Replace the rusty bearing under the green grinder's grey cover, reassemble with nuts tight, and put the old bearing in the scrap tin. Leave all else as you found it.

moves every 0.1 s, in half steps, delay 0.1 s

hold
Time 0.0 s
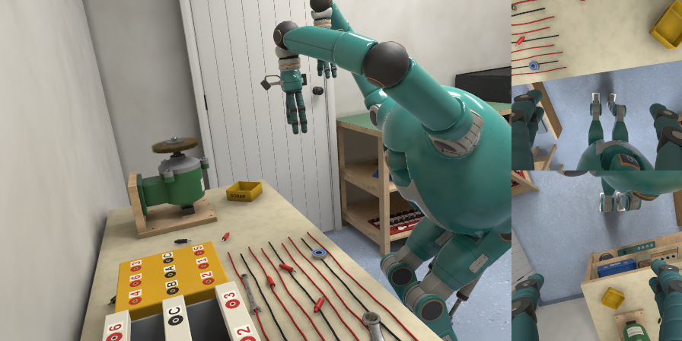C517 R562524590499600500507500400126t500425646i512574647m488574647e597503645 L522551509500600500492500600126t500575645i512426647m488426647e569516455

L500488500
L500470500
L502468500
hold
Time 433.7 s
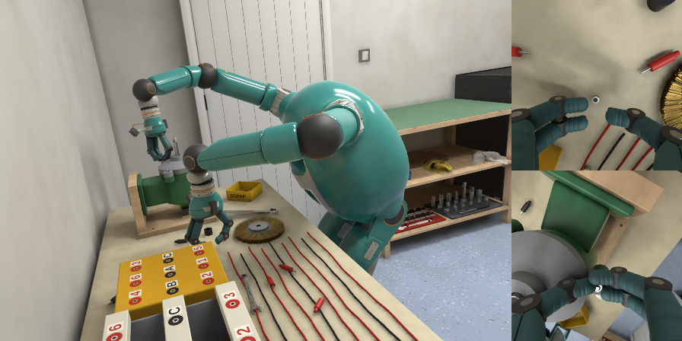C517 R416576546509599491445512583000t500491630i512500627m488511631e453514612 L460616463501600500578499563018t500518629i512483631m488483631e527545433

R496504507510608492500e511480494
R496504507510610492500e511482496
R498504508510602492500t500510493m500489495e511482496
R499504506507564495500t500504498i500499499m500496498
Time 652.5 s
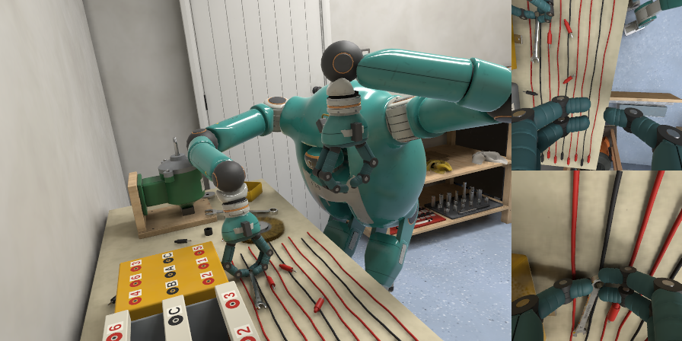C517 R483621437510597480590500544005t500488629i512510631m488509631e454561519 L537569416500600500593500536013t500516630i512485631m488485631e608532411

Rt500501500i500498500m500498499
Rt500499500i500501500m500501500
Rt500498500i500502500m500502500
Rt500497500i500504500m500504500
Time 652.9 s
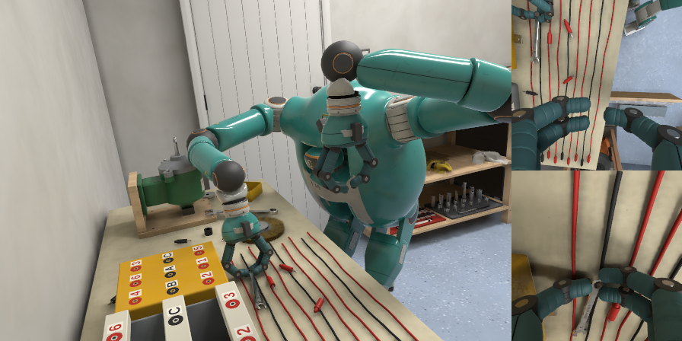C517 R483621437510597480590500544006t500486629i512510631m488509631e454561519 L537569416500600500593500536013t500516630i512485631m488485631e608532411

Rt500496500i500505500m500505500
Rt500493500i500509500m500511500
Rt500496500i500509500m500508500
Ri500508500m500505500
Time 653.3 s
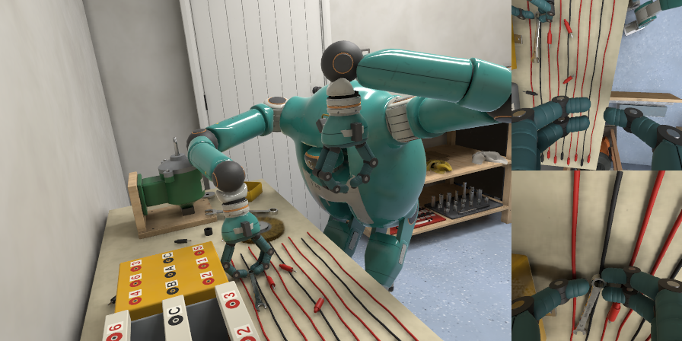C517 R483621437510597480590500544015t500482629i512515630m488514631e454561519 L537569416500600500593500536013t500516630i512485631m488485631e608532411

Ri500506500
hold
R500490500
R500478500t500500501i500500501
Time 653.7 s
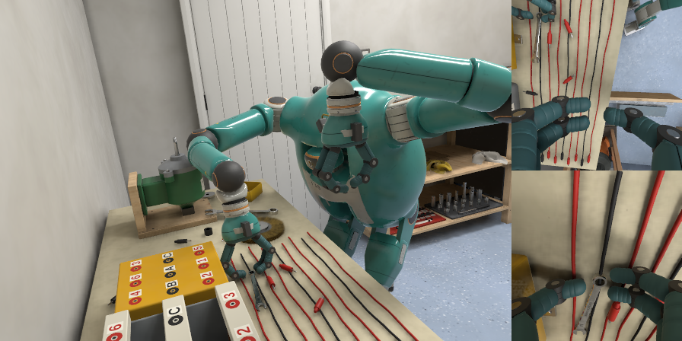C517 R483622437510597480590500544024t500480629i512522630m488519631e455561519 L537569416500600500593500536013t500516630i512485631m488485631e608532411

R502472500i500497501e498478498
R504474501i500496500
R504474501
R504476501
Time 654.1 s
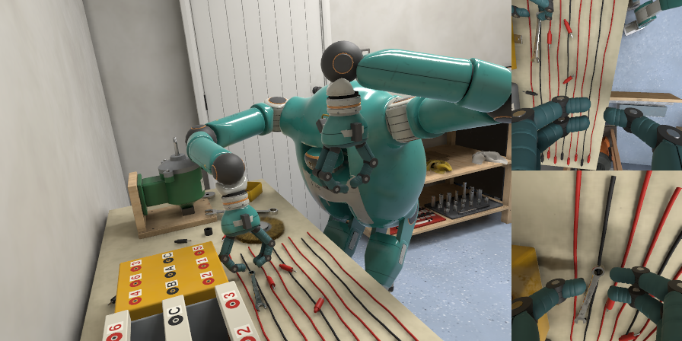C517 R483617437510597480590500544023t500480630i512521631m488519631e454558519 L537569416500600500593500536013t500516630i512485631m488485631e608532411

R502486500i500499500
hold
R500500500
hold
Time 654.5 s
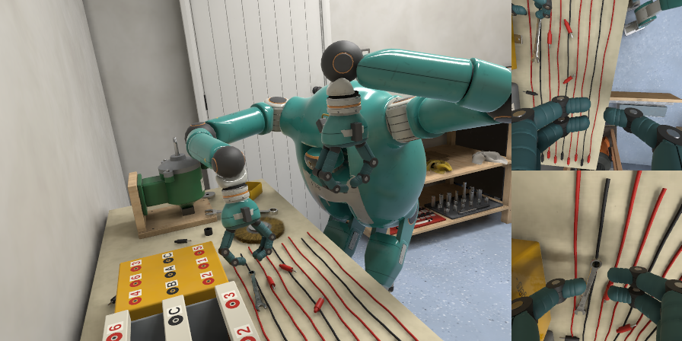C517 R484613437510597480590500544022t500480630i512519631m488519631e454556519 L537569416500600500593500536013t500516630i512485631m488485631e608532411

R503496507
R508478538504496501500
R515458575509490504500
R520452598511486506500
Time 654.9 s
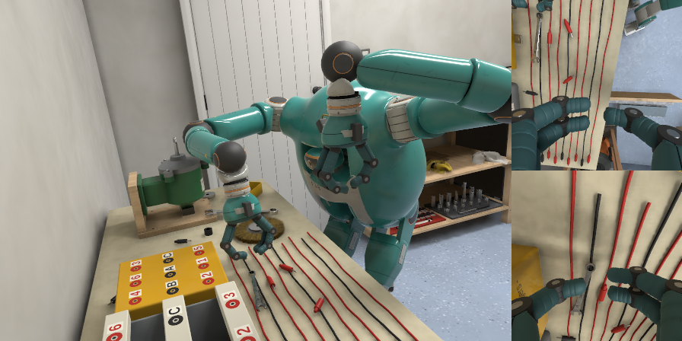C517 R486609445509598483588500547022t500480630i512519631m488519631e451553523 L537569416500600500593500536013t500516630i512485631m488485631e608532411

R524458609513484507500e467462548
R526462612513484507500e472462547
R526462612513484507500e477466544
R526462612515484507500e482468539
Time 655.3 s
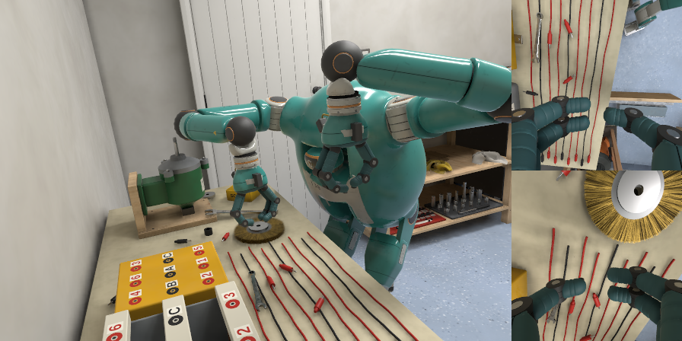C517 R491601466505599490583501555022t500480630i512519631m488519631e445546532 L537569416500600500593500536013t500516630i512485631m488485631e608532411

R500502502500500500500
hold
hold
hold
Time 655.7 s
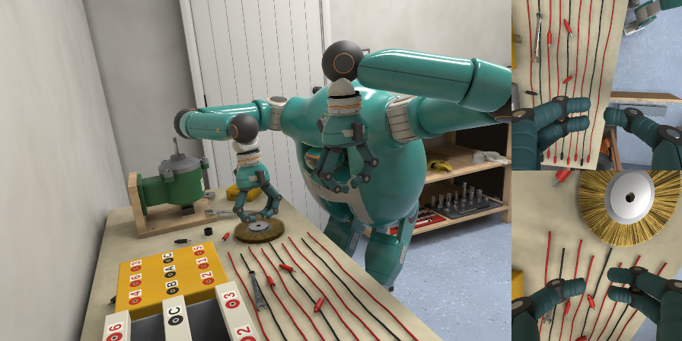C517 R491601466505599490583501555022t500480630i512519631m488519631e445546532 L537569416500600500593500536013t500516630i512485631m488485631e608532411

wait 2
Re502474502
Re505446503
R500502500
hold
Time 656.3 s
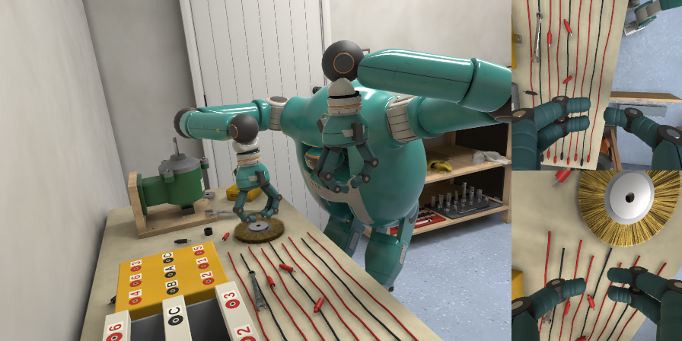C517 R491601466505599490583501556022t500480630i512519631m488519631e445546532 L537569416500600500593500536013t500516630i512485631m488485631e608532411

R498502500
hold
hold
R503500495
R507498487
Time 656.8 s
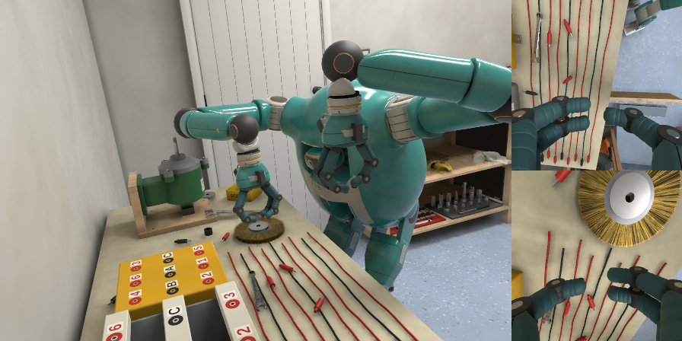C517 R491601466505599490583501555022t500480630i512519631m488519631e445546532 L537569416500600500593500536013t500516630i512485631m488485631e608532411

R512492480
R515486479
R515486479
R512486480
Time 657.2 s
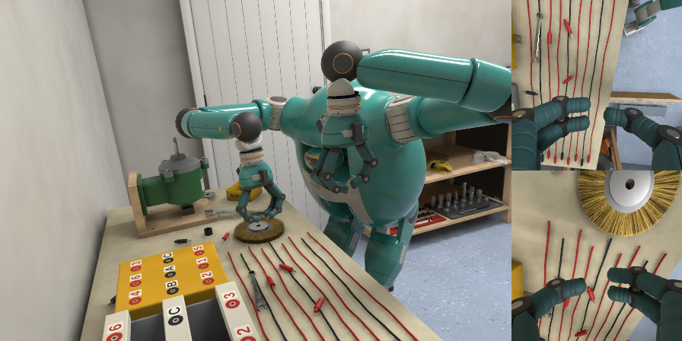C517 R494599461505599490583501555022t500480630i512519631m488519631e448545527 L537569416500600500593500536013t500516630i512485631m488485631e608532411

R507478487
R503470496
R500478500
R500492500
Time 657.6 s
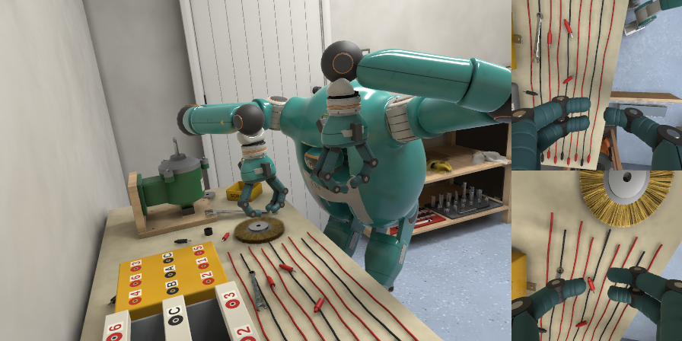C517 R495594460505599490583501555022t500480630i512519631m488519631e449543526 L537569416500600500593500536013t500516630i512485631m488485631e608532411

R500500500
hold
hold
Re504474501
Re507446506
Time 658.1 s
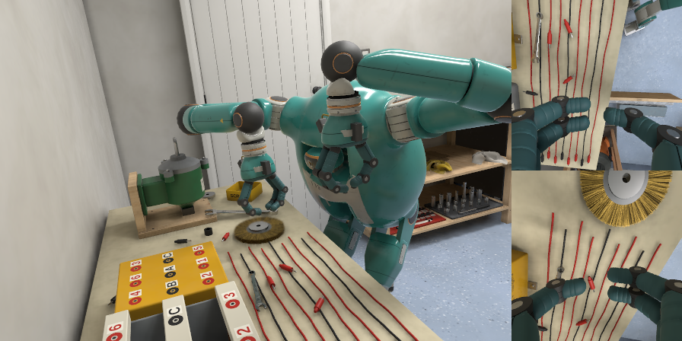C517 R495594460505599490583501555022t500480630i512519631m488519631e450541526 L537569416500600500593500536013t500516630i512485631m488485631e608532411

Re509440506
Re511446506 Le498502500
Re513450505
R498498500e515450505
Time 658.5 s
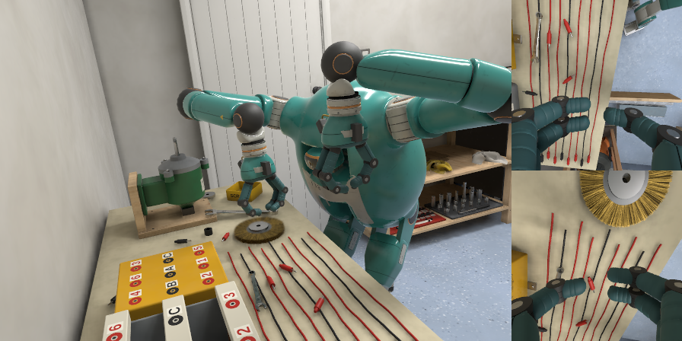C517 R495594460505599490583501555022t500480630i512519631m488519631e451531527 L537569416500600500593500536013t500516630i512485631m488485631e608532411

Re512466502
hold
hold
hold
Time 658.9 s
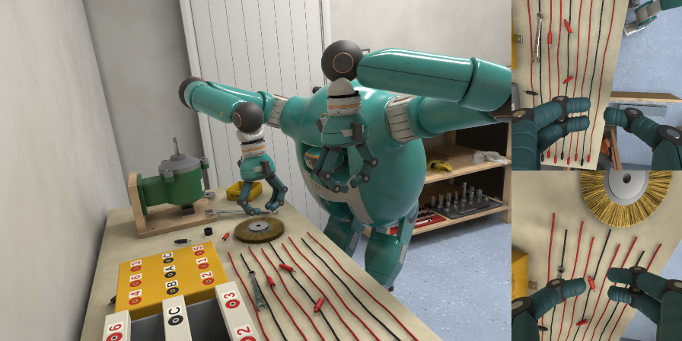C517 R495594460506599490583501555022t500480630i512519631m488519631e454524528 L537569416500600500593500536013t500516630i512485631m488485631e608532411

hold
R504484531504496503500
R507468565505492503500
R507462577507492504500
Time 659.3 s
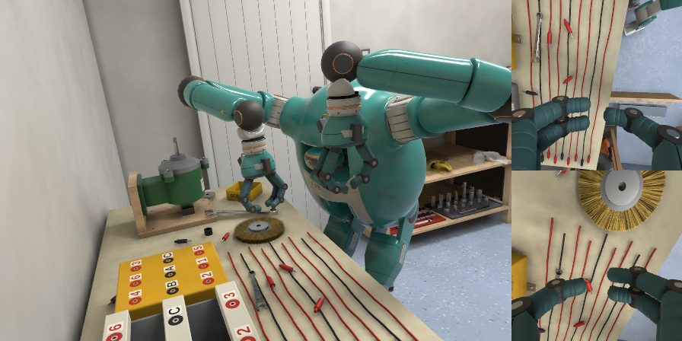C517 R496592464505600492582501557022t500480630i512519631m488519631e453523529 L537569416500600500593500536013t500516630i512485631m488485631e608532411

R507466577507492504500
R508470577507492504500e491470545
R508476579507492504500
R508482581507492504500
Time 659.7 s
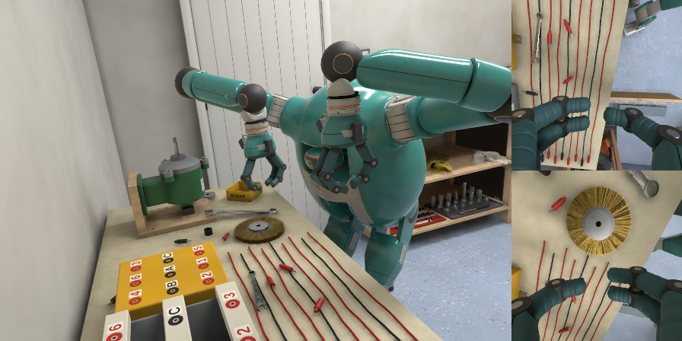C517 R498584484502600497578501563022t500480630i512519631m488519631e449515542 L537569416500600500593500536013t500516630i512485631m488485631e608532411

R508486577507492504500
R504492548
hold
R500500500
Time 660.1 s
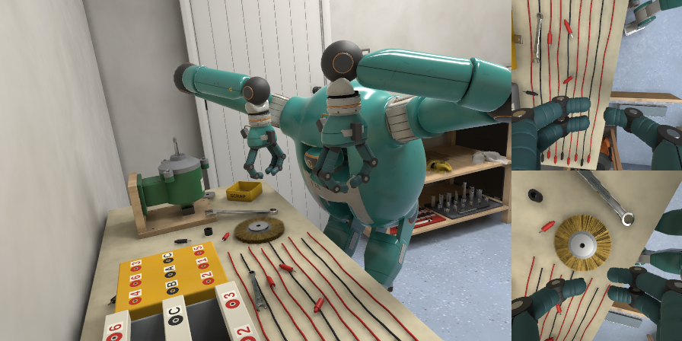C517 R498582495500600500576500565022t500480630i512519631m488519631e448514548 L537569416500600500593500536013t500516630i512485631m488485631e608532411

hold
B500500499
B499497492
B498491479
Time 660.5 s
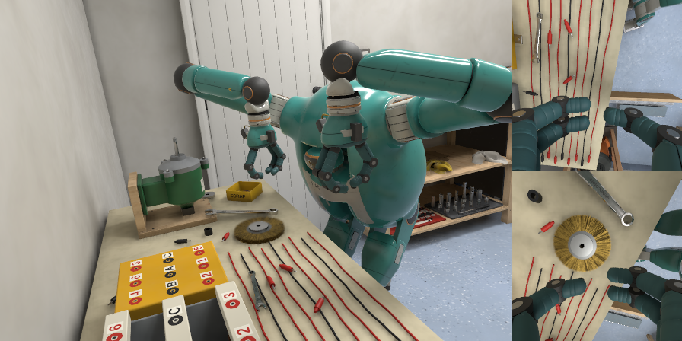C517 R498582495500600500576500565022t500480630i512519631m488519631e448514549 L536569417500600500594500535013t500516630i512485631m488485631e607532411

B496485463
R497500504500500500500 B494480450
B492476439
R500500502 B491474433
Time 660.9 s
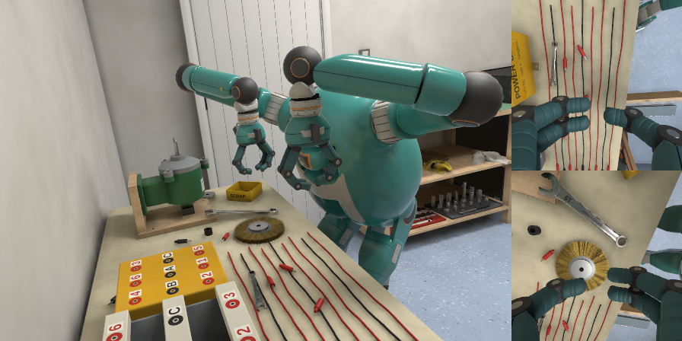C517 R488582513500600500585500553022t500480630i512519631m488519631e446514574 L514569431500600501598500522013t500516630i512485631m488485631e584532415

B491473429
B491473430
B491474433
B492477441
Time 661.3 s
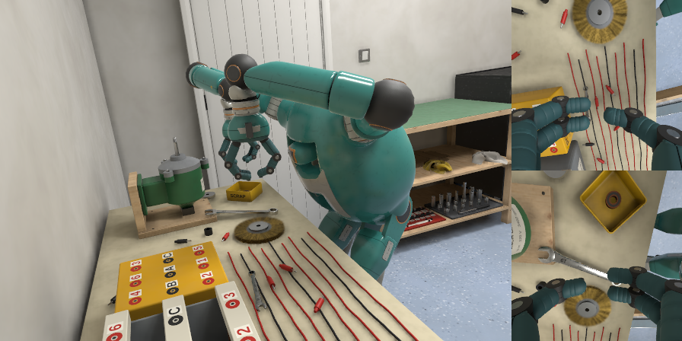C517 R479582540500600500593500537022t500480630i512519631m488519631e448514602 L489569454500600500600500503013t500516630i512485631m488485631e559532423

B494481452
B496486465
B498492479
hold
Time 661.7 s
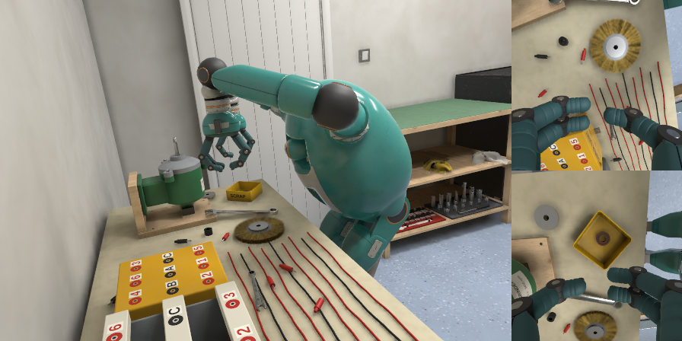C517 R475582560500600500597500524022t500480630i512519631m488519631e454514628 L474569473500600500599500490013t500516630i512485631m488485631e537532435

hold
hold
hold
hold
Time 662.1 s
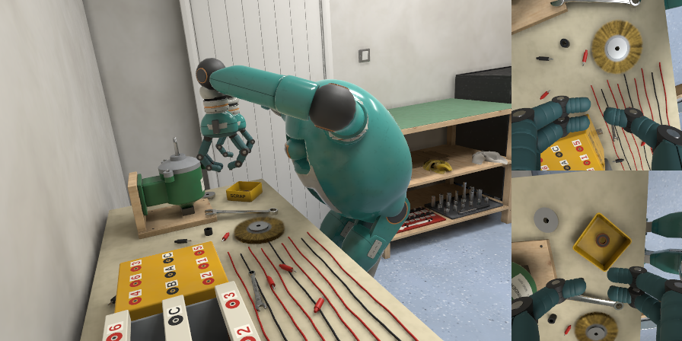C517 R475582560500600500597500524022t500480630i512519631m488519631e455514630 L474569473500600500599500489013t500516630i512485631m488485631e535532436

hold
hold
L494494507500466500500t500503500i500497500m500497500
L487492514500432500500t500511500i500489500m500489500
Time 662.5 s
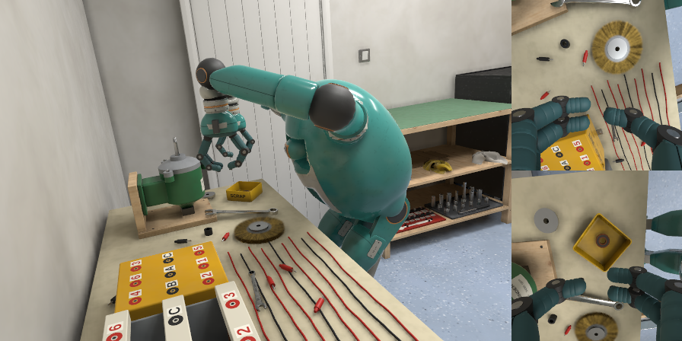C517 R475582560500600500597500523022t500480630i512519631m488519631e455514630 L474569473500600500600500492014t500516630i512485631m488485631e535532436

L484508519500410500500t500512501i500488500m500488500
L482530519500400500500
L482540519500396500500t500504500e487504503
L482540519500394502500e487500505
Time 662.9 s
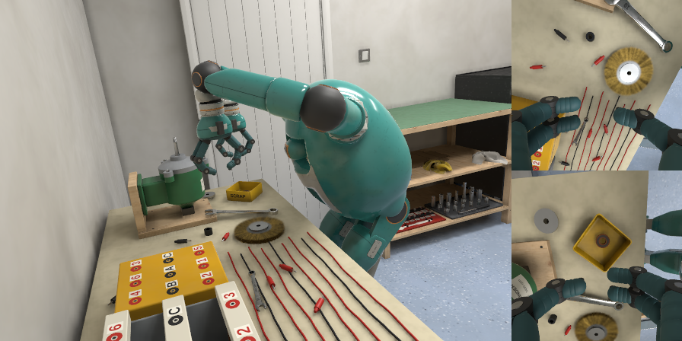C517 R475582560500600500597500523022t500480630i512519631m488519631e455514630 L469573478500600500576500565037t500528631i512474631m488473631e530532438

L483538521500394502500t500500499e485504505
L483538521502396500500e482504507
L481540521502396500500
L481538521500394500500
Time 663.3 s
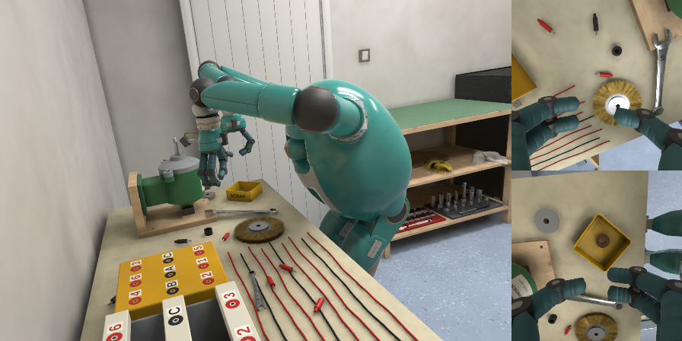C517 R475582560500600500597500523022t500480630i512519631m488519631e455514630 L465582482500600500507500600037t500528630i512473631m488473631e526533439

L482538519500394500500
L482538519500394502500
L481540521500394502500e477504512
L483540521502394500500e477506512
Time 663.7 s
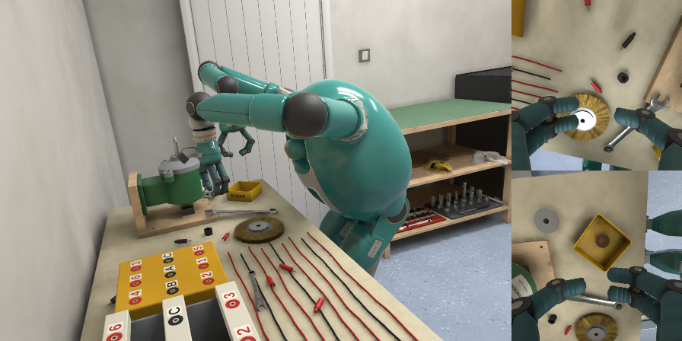C517 R475582560500600500597500523022t500480630i512519631m488519631e455514630 L461590486500600500434500575037t500528630i512473631m488473631e521535441

L482538519502396500500e477508512
L482538519500396500500e475508513
L481538521500394500500e475510513
L483540521500394500500e477512512
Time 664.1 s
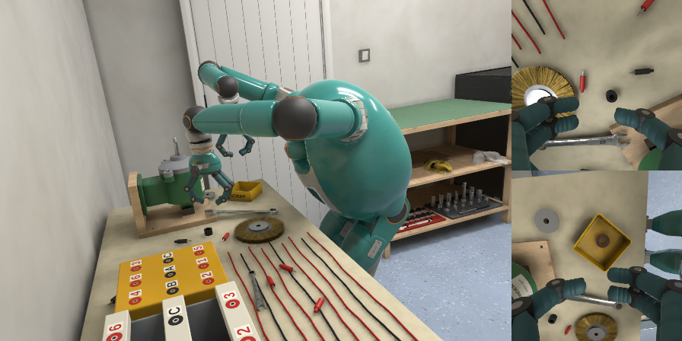C517 R475582560500600500597500523022t500480630i512519631m488519631e455514630 L457599491500600500400500506037t500528630i512473631m488473631e516537444

L483540521500394500500e474512515
L481540521500398502500
L479554522502414502500
L479562522502438500500
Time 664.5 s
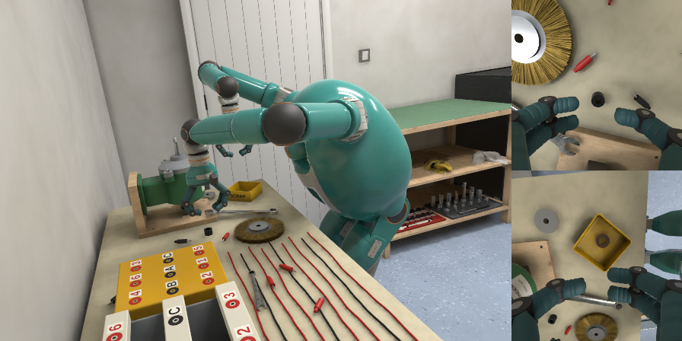C517 R475582560500600500597500523022t500480630i512519631m488519631e455514630 L453609495500600500421500438037t500528630i512473631m488473631e510541447

L487540514500466500500
L497514505500488500500
hold
hold
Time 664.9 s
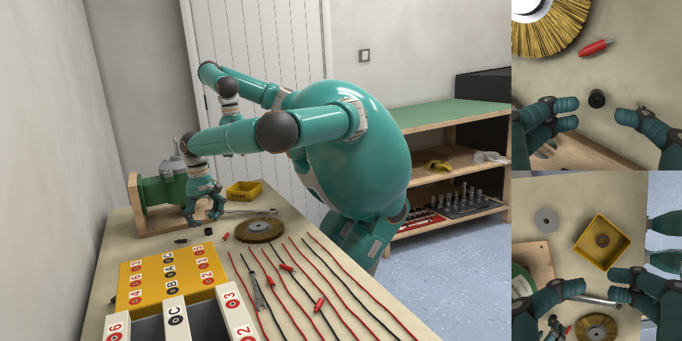C517 R475582560500600500597500523022t500480630i512519631m488519631e455514630 L452614497500600500432500427037t500528630i512473631m488473631e507544449

hold
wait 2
L500498498
hold
hold
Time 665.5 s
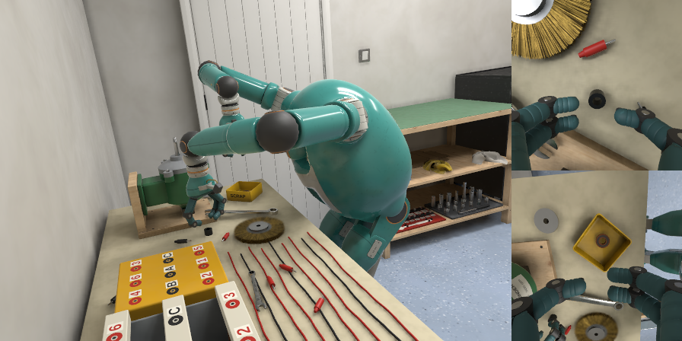C517 R475582560500600500597500523022t500480630i512519631m488519631e455514630 L452614497500600500432500427037t500528630i512473631m488473631e508543448

hold
L500518500
L498536498
L498544498
L500540498
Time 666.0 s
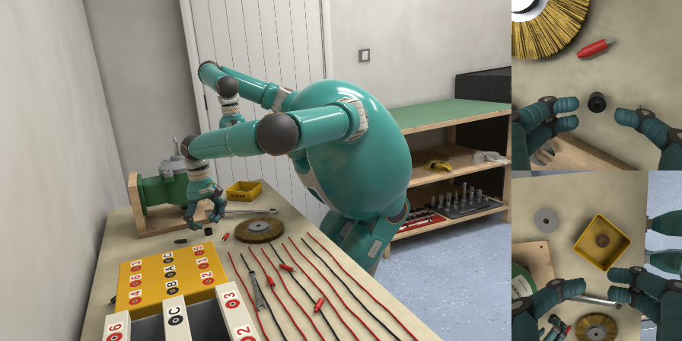C517 R475582560500600500597500523022t500480630i512519631m488519631e455514630 L452618497500600500432500427037t500528630i512473631m488473631e507545448

L500526500
hold
hold
Lt500496500i500505500m500505500
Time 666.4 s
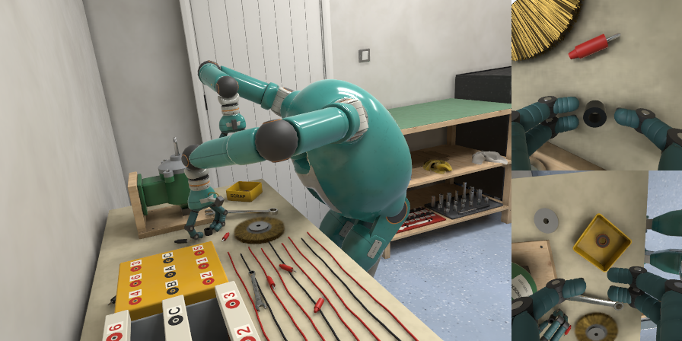C517 R475582560500600500597500523022t500480630i512519631m488519631e455514630 L452623497500600500432500427037t500528630i512473631m488473631e507548449

Lt500495500
Li500505500m500505500
Lt500497500i500505500m500505500
Lt500498500i500505500m500505500
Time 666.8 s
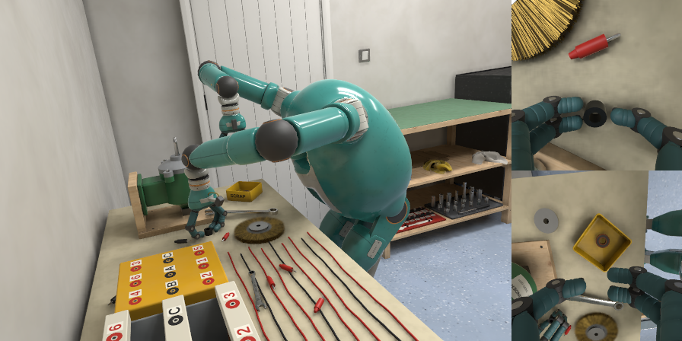C517 R475582560500600500597500523022t500480630i512519631m488519631e455514630 L452623497500600500432500427027t500523630i512479631m488478631e507548449

Lt500498500i500505500m500505500
Lt500497500i500505500m500505500
Lt500497500i500505500m500505500
Lt500496500i500505500m500505500
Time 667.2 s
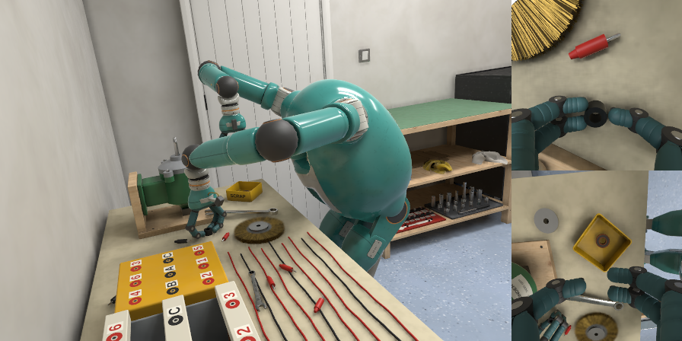C517 R475582560500600500597500523022t500480630i512519631m488519631e455514630 L452623497500600500432500427020t500521630i512483631m488483631e507548449

Lt500496500i500505500m500505500
Lt500501500i500503500m500505500
Lt500498498i500502498m500502498
Lt500495496i500504497m500504497
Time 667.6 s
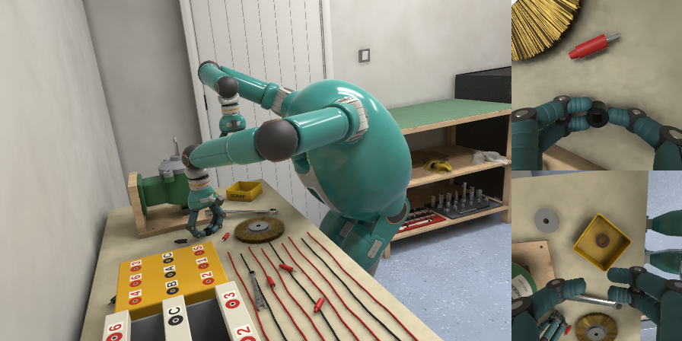C517 R475582560500600500597500523022t500480630i512519631m488519631e455514630 L452623497500600500432500427016t500520630i512487631m488487631e507548449

Lt500492496i500504497
Lt500494497
L500492500t500493497i500506497m500506497
L500484500
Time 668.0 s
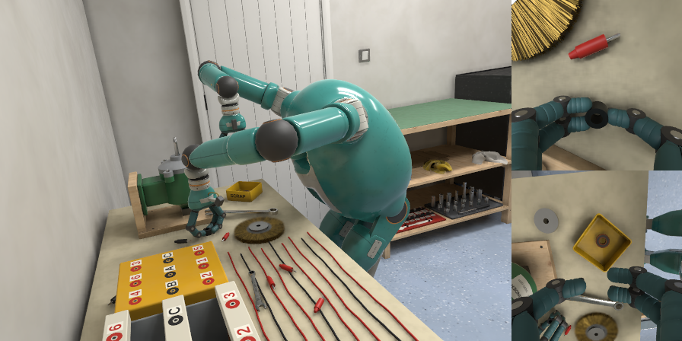C517 R475582560500600500597500523022t500480630i512519631m488519631e455514630 L452623497500600500432500427014t500518629i512487631m488487631e507548449

L500478500
L502476500i500507497m500507497
L500484500
L500494500
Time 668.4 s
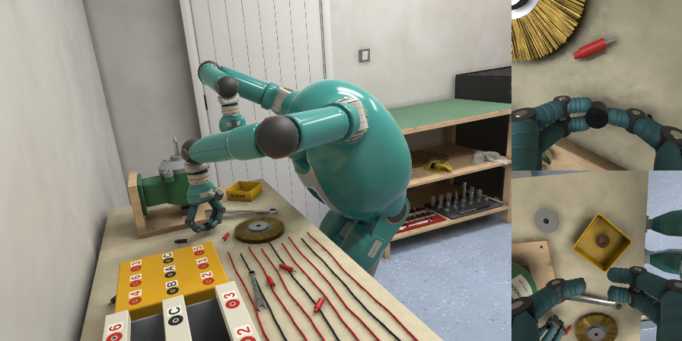C517 R475582560500600500597500523022t500480630i512519631m488519631e455514630 L452619497500600500432500427014t500518629i512487631m488487631e507546448

Lt500493497m500507496
hold
L500492500500504500500
L497460504500526500500e502474502
L496424507500554502500
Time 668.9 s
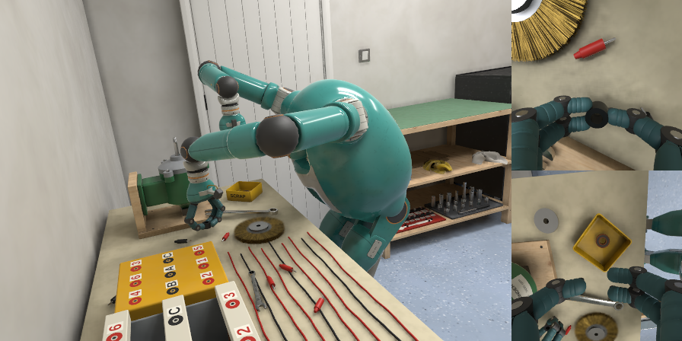C517 R475582560500600500597500523022t500480630i512519631m488519631e455514630 L452617497500600500429500430014t500518629i512487631m488487631e507546448

L493410515500576502500
L492414519498592500500
L489418522498598500500
L488418526500598500500
